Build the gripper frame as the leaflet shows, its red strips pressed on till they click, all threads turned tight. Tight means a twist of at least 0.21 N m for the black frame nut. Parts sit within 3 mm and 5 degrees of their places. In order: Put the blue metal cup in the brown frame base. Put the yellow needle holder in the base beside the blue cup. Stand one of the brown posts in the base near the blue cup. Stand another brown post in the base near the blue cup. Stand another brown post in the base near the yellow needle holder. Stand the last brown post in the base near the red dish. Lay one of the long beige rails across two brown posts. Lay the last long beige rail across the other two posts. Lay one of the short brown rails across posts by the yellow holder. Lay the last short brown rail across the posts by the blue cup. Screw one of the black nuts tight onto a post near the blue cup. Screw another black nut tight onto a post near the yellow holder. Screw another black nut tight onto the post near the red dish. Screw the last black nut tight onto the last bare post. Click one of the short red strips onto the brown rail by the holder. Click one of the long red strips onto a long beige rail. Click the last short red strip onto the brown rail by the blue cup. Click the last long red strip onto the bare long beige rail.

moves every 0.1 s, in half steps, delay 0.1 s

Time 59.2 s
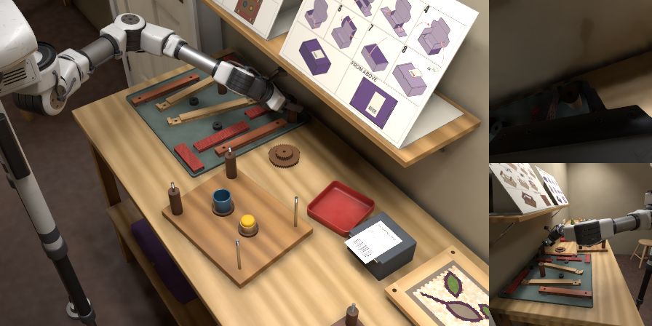C545 R525789596569564533543500410047e404735616

R500506500e500500500
hold
hold
R500500500500500500476
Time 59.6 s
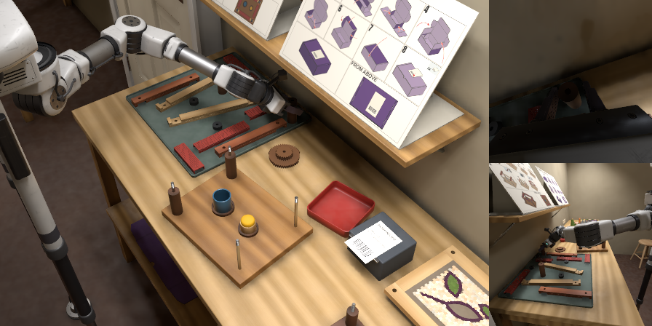C545 R525791597569564534543500410047e404736616

hold
hold
hold
hold
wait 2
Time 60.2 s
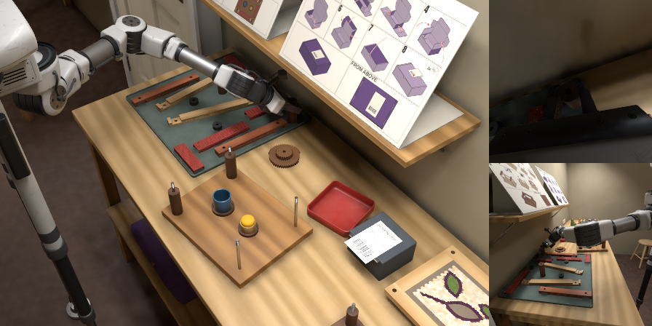C545 R525791597569564534543500410030e404736616

hold
R500496500500500500493
R500480500
R500464500
R500458500
R501462502
